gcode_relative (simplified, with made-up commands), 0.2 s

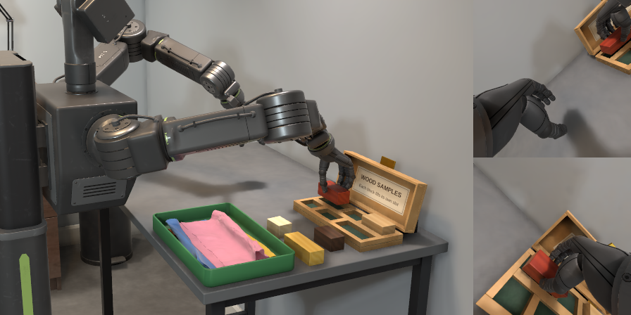R 635 -125 865, 0 0 -100, 100 2 0, 31, tips 12 15 104, 18 59 105, 3 59 106, -11 58 102, -23 55 92. L 540 115 932, 0 0 -100, -100 5 0, 48, tips 12 -9 104, 18 -70 106, 3 -70 105, -11 -70 102, -23 -72 91. Base. Camera -332 -1399 1412, 46 84 -29, 88 -47 2

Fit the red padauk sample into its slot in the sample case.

T1 G91 G1 X1.2 Y-0.1 Z-3.1 A0.0 B0.0 C0.0 S16.3
T2 G91 G1 X0.0 Y0.0 Z0.0 A0.0 B0.0 C0.0 S48.3
